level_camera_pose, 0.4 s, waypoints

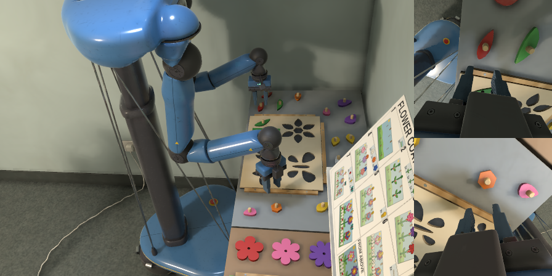R 86 1113 994, 0 100 0, -84 0 -54, 35. L 95 1120 1497, 0 100 -1, 99 0 -13, 34. Base. Camera 1185, -8 65 75, 99 13 0
R521778498500600500416500446035 L524780624500600499599500487034 B500500500

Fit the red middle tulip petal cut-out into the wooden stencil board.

R521778498500600500416500445035 L524783634500600500599500484034
